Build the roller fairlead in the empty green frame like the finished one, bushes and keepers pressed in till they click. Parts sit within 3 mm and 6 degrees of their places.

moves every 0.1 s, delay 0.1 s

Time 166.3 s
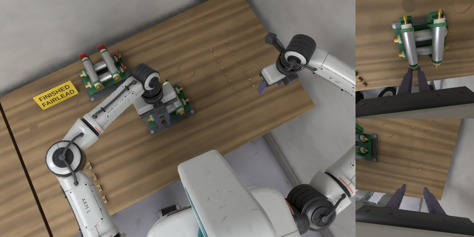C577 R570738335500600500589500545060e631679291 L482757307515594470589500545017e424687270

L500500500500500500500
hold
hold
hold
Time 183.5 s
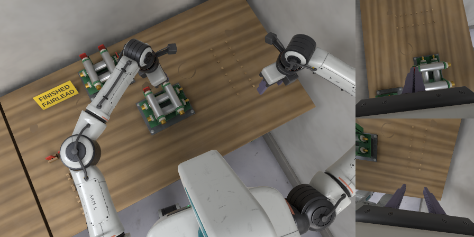C577 R570738335500600500589500545060e631679291 L482750347523597511545499411003e432688274

L500509500e499505500
L500508500e500503500
L500511500
hold
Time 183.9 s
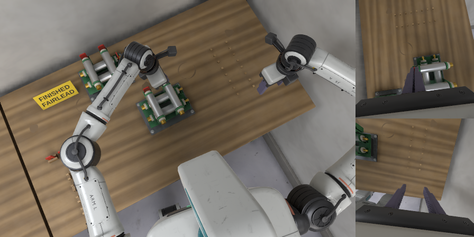C577 R570738334500600500589500545060e631679291 L482752348523597512545500411003e431689274

hold
L500505500
L500500500
L500498500
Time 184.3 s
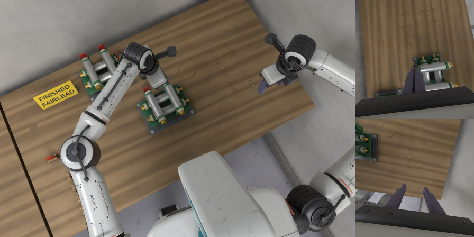C577 R570738335500600500589500545060e631679291 L482752348523597511545500411003e432689274

hold
hold
L500498500500500501512
hold
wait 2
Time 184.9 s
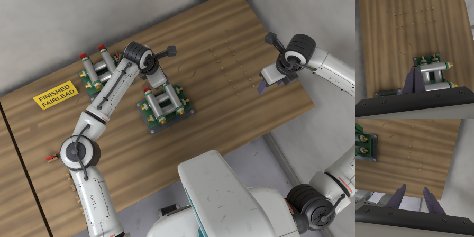C577 R570738335500600500589500545060e631679291 L482752348523597511545500411005e432689274

hold
hold
L499497499500500500505
L499489499
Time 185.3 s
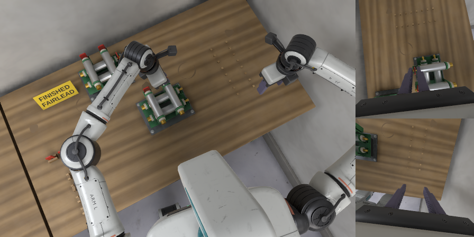C577 R570738335500600500589500545060e631679291 L482751348523597511545500411015e432689274

L493484496499500500500
L483484489499500501500
L470489481499500502500
L460496474498500503500e464492478
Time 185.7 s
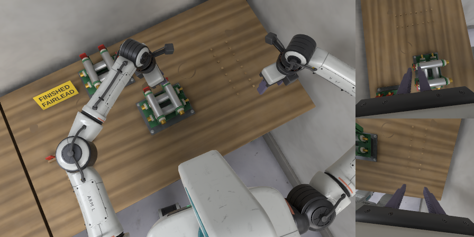C577 R570738335500600500589500545060e631679291 L477745344522597511545500411020e425685270

L455502470498500503500
L454505470498500503500
L455508470498500503500
L455509470498500503500
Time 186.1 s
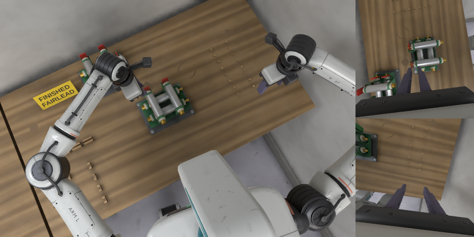C577 R570738335500600500589500545060e631679291 L458746332517598509545500411020e408685258

L454509470497500504500e473500471
L454509470497501504500
L455508470498501503500
L455509470498500503500
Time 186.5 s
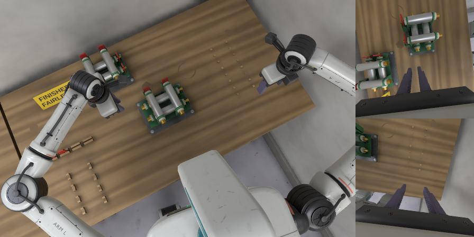C577 R570738335500600500589500545060e631679291 L438750319512599506544500410020e396686244

L454509471498500503500
L455509471498500504500e484501468
L455509470498500504500e486500468
L455508470498500503500
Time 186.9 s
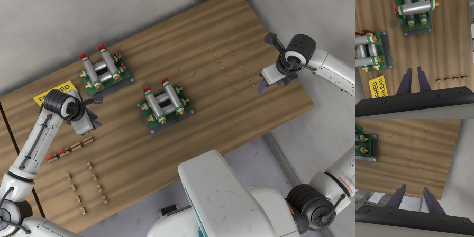C577 R570738335500600500589500545060e631679291 L418754306507600504545500410020e389688230

L454509470498500503500
L454509471498500504500
L457510472498500504500
L461511474498500503500
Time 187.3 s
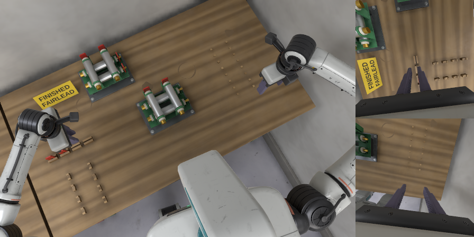C577 R570738335500600500589500545060e631679291 L397758293503600502545500410020e385690216

L471514481498499502500
L484516490
L494513496500500501500
L499506499
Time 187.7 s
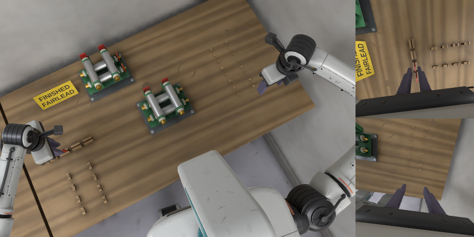C577 R570738335500600500589500545060e631679291 L387764286501600500545500411020e384692211

hold
hold
hold
hold
L500506501
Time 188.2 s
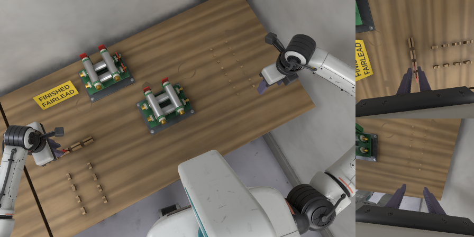C577 R570738335500600500589500545060e631679291 L387765286500600500545500411020e384692211

L501512501500499500500
Re500501500 L501514500e500500502
L500511500
L500506500
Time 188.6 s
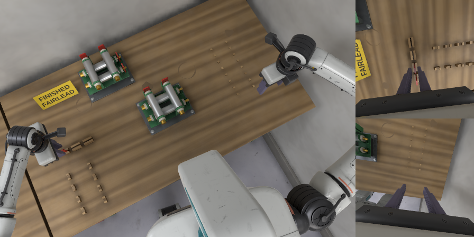C577 R570738335500600500589500545060e631679291 L387769286500600500546500411020e384693212

hold
hold
L500500500500500500480
hold
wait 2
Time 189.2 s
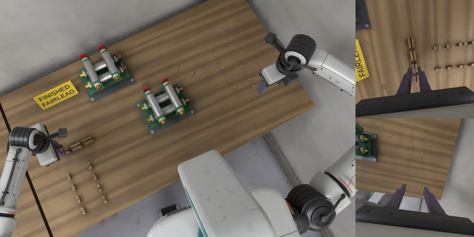C577 R570738335500600500589500545060e631679291 L387770286500600500546500411020e384693212

hold
hold
L500498500
L500492500
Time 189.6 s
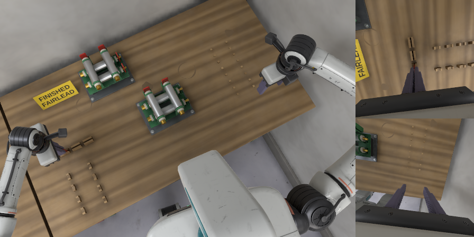C577 R570738335500600500589500545060e631679291 L387770286500600500546500411003e384693212

L501483500
L503472501500501500500
L508465504499504500500
L523471509499509500500
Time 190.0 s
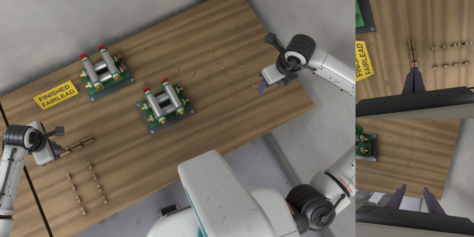C577 R570738335500600500589500545060e631679291 L389759287500600500543500410003e384690212

L537481515500514500500
L544488518500518500500e505492524
L547490519500519500500e507491528
L548491520500519500500e509493531
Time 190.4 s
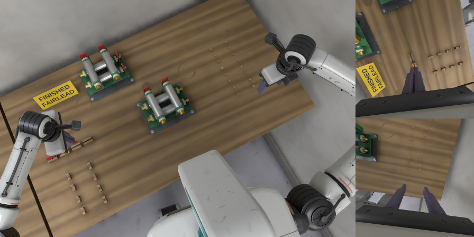C577 R570738335500600500589500545060e631679291 L404753293500600500523500403003e385688219

L548491520500519499500e511493532
L548491519500519499500
L547490519500519500500
L547490519500519500500
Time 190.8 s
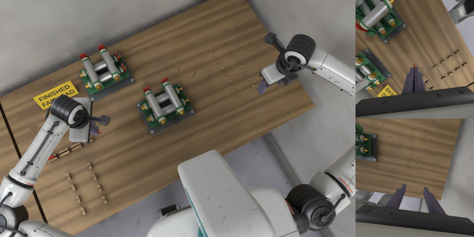C577 R570738335500600500589500545060e631679291 L428748302499600500491499400003e392684237

L548491519500519499500
L548491519500518499500e524493534
L547491519501518499500e526491532
L547490520501519500500
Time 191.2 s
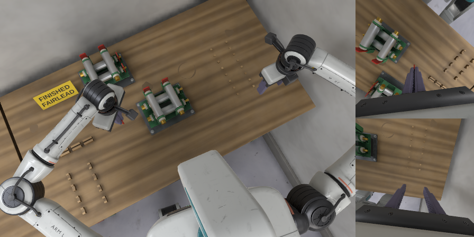C577 R570738335500600500589500545060e631679291 L446745310500600499467499406003e400682249

L548490520501519500500
L548491519500519499500
L547492519500519499500
L547494519501519500500e539495525
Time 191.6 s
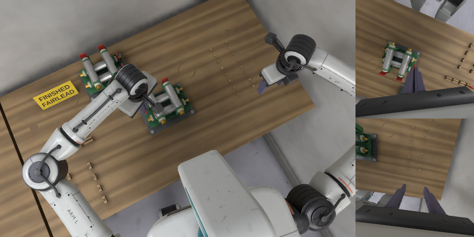C577 R570738335500600500589500545060e631679291 L470740319500600499438499422003e418680265

L547495520501519500500e541494522
L547495520501519500500e544495520
L546497519501518499500
L541505516501516499500
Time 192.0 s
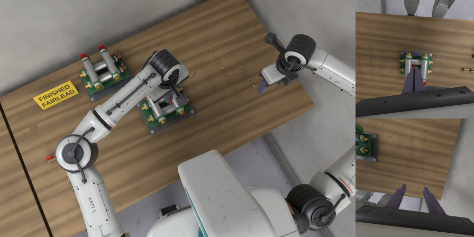C577 R570738335500600500589500545060e631679291 L491738327500600499418499443003e438678274

L533515513501513500500
L521524509501508500500
L511529505501504500500
L504526503
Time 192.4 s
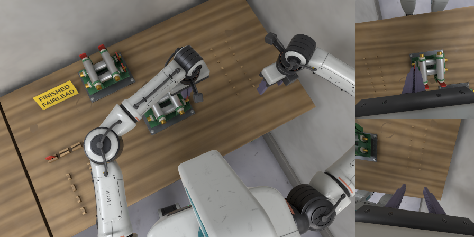C577 R570738335500600500589500545060e631679291 L501748331500600500411500454003e448684278

L501519501
L500510500500500499500
hold
hold
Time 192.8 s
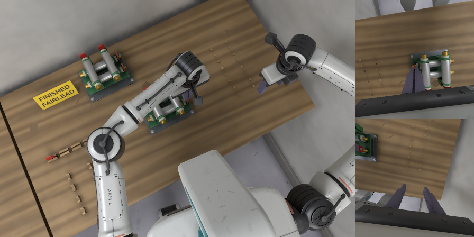C577 R570738335500600500589500545060e631679291 L501753331500600500411500455003e448687278

hold
L500503500
L500507500499500501500
L499510500
L500510500e501501500
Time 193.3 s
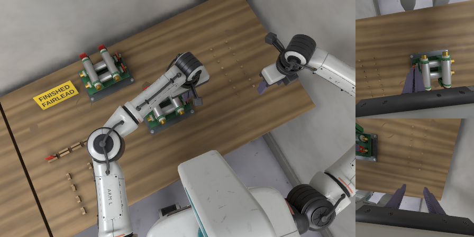C577 R570738335500600500589500545060e631679291 L501755331500600499411499455003e449688278

L500510500
L500509500
L500510499
L500509500
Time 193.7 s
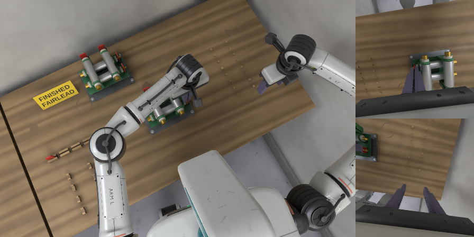C577 R570738335500600500589500545060e631679291 L501759331499600499411499455003e449690278

L500508500
L500509500
hold
hold
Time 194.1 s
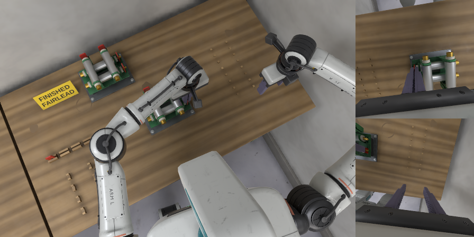C577 R570738334500600500589500545060e631679291 L501761331500600500411500455003e449690278

L499503500
L499498500
L500497500
hold
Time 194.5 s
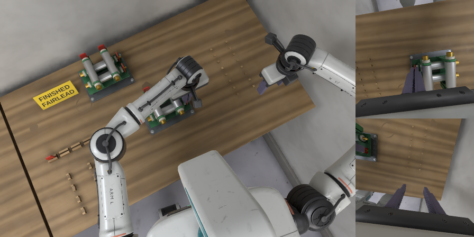C577 R570738335500600500589500545060e631679291 L501761331500600500411499455003e448690278

hold
hold
L500500500
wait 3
L500500500500500500512
hold
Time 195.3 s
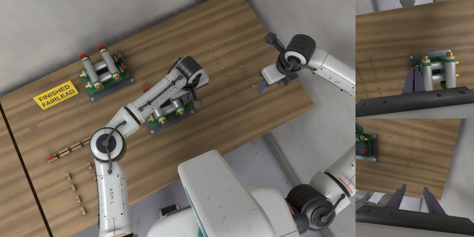C577 R570738335500600500589500545060e631679291 L501761331499600499411499455003e449690278

hold
hold
hold
hold
L500499500500500500505
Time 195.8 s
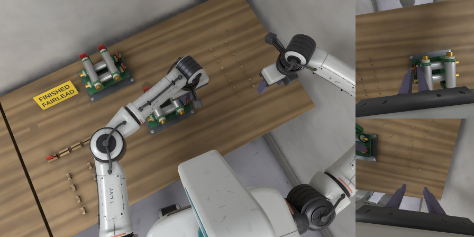C577 R570738335500600500589500545060e631679291 L501761331499600499411499455015e449690278

L500493500
L500484499
L498474499
L495468498500499500500
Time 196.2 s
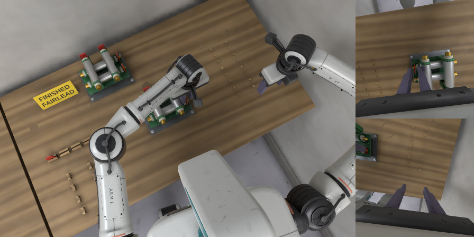C577 R570738335500600500589500545060e631679291 L501756331499600500411499455020e448687278

L484475494500495501500
L471487488500489502500e472489492
L460496484501485502500e461492488
L454501481501484503500e456497484
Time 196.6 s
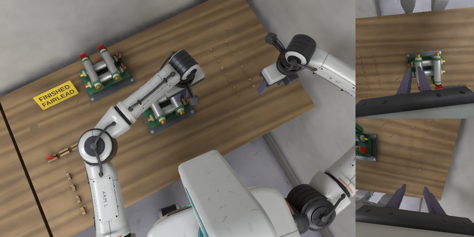C577 R570738335500600500589500545060e631679291 L494747329498600500415498447020e442683276

L451503480500483503500e458498482
L450504480500482503500e461497480
L451504480500482504500
L451504480500483504500
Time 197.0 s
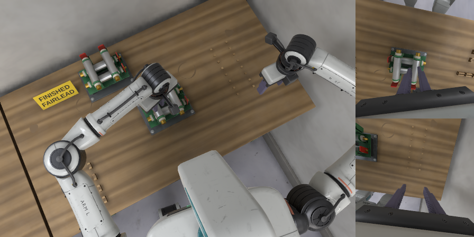C577 R570738335500600500589500545060e631679291 L471748319493600501434496425020e419681266

L451505480500483503500
L451506480501482503500
L451506480501482504500e472499472
L452506480500483504500
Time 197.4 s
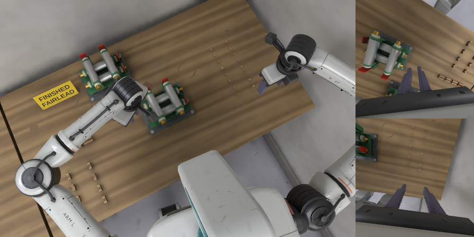C577 R570738335500600500589500545060e631679291 L449750311488599500457495410020e404682254

L452505480500483503500
L451506480501483503500
L451506479501483503500
L452506479500482504500e483503471
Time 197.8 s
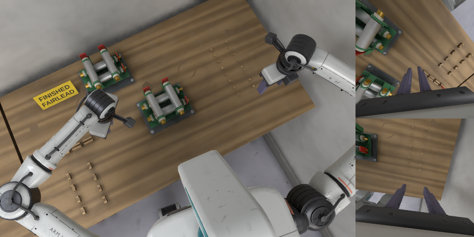C577 R570738335500600500589500545060e631679291 L428753302484599498482495402020e394684240

L452506480500482504500e486500472
L451506480501483504500
L451506480501483503500
L452506479501482503500
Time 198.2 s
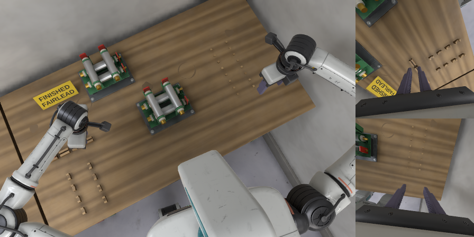C577 R570738335500600500589500545060e631679291 L406756293480598495508496400020e388686227

L452506479501482504500
L452506480501483504500
L456507482500485503500
L462510484500486503500e497502484
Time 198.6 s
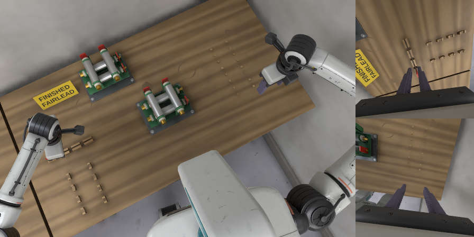C577 R570738335500600500589500545060e631679291 L385758284478597491535499406020e385689216

L475513489500491502500
L488514495500496502500
L496510499
L500504500
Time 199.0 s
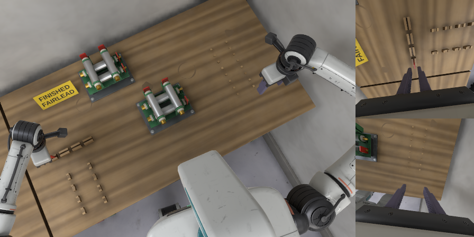C577 R570738335500600500589500545060e631679291 L376764280477596488545500411020e384690214

L501501500501500500500
hold
hold
L500504500
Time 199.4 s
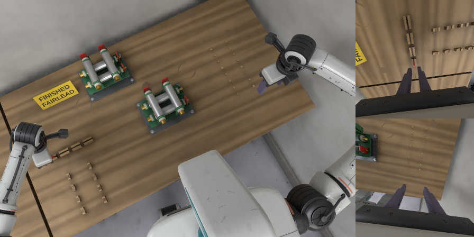C577 R570738335500600500589500545060e631679291 L376764280477597489545500411020e384690214

L500510500
L500513500
L500512500
L501508500
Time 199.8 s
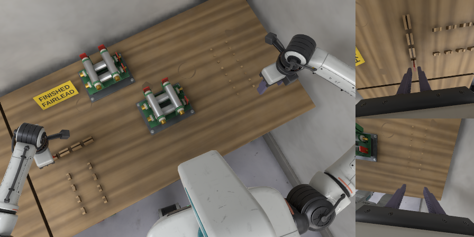C577 R570738335500600500589500545060e631679291 L376768280477597489545500411020e384691214

hold
hold
L500500500500500499480
hold
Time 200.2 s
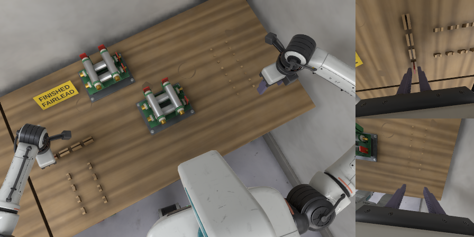C577 R570738335500600500589500545060e631679291 L376770280477597489545500411020e384692214

hold
hold
hold
hold
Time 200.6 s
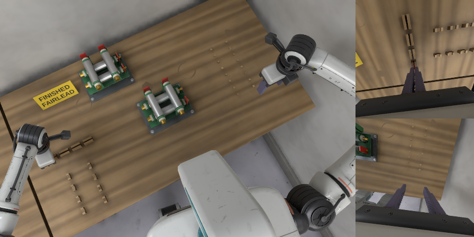C577 R570738335500600500589500545060e631679291 L376770280478597489545500411003e384692214

L500499500
L500493500
L500484500
L503474502500501500500
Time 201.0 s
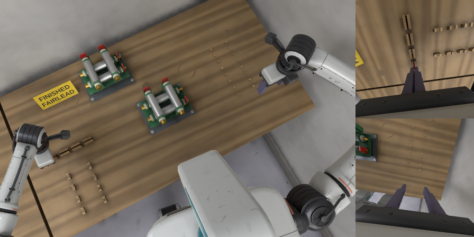C577 R570738335500600500589500545060e631679291 L376767280478597489545500411003e384691214

L508466504500503500500
L521469512500508501500e502489508
L535480520499514501500e504489518
L544488525499517500500e506491525
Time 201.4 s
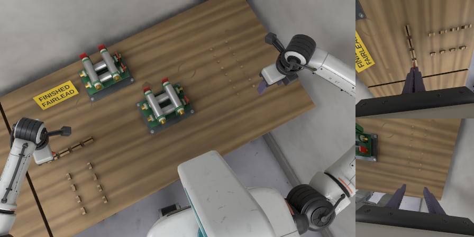C577 R570738335500600500589500545060e631679291 L385755285475597492534501406003e385687218

L548491526500518499500e508492528
L549491526500518499500e510492530
L548490527500519500500e512492531
L549491527500519500500e514493532
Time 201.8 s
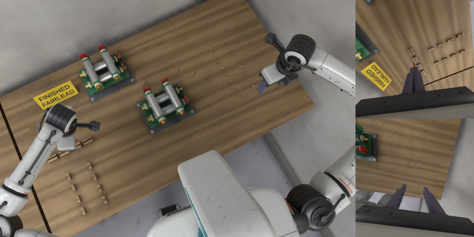C577 R570738335500600500589500545060e631679291 L404751295474597497511500401003e388684227

L549491526500519500500e516493532
L549491526500519499500e519494533
L549491527500518499500e521493532
L549492527500518499500e524493532
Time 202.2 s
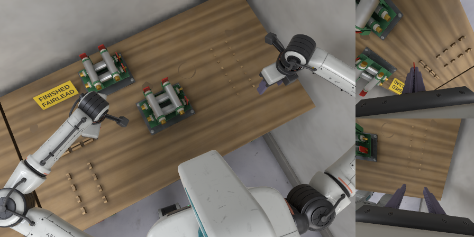C577 R570738335500600500589500545060e631679291 L428746308475597505478499402003e398680246

L549491527501519500500e526492530
L549491527501519500500
L549490527501519500500
L549491526500519499500
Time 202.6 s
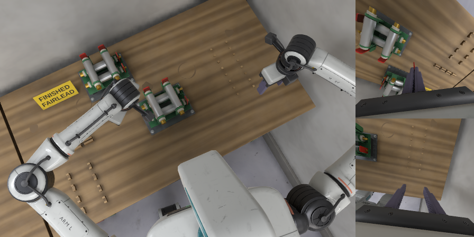C577 R570738335500600500589500545060e631679291 L447743318477597511455499411003e408678256

L550492526500519499500
L550493526501519500500e536496523
L550494527501519500500e538496521
L550495527501519500500e539498519
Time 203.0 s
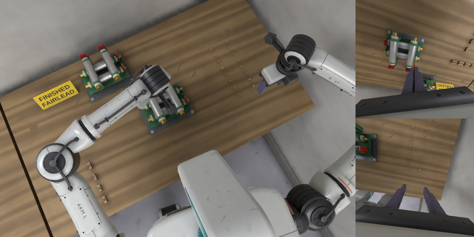C577 R570738335500600500589500545060e631679291 L472739331481597518429499430003e427676270

L550496526501518499500e540501517
L545502524501517499500e537505514
L538511520501515500500e532509511
L525521514501510500500e521512508
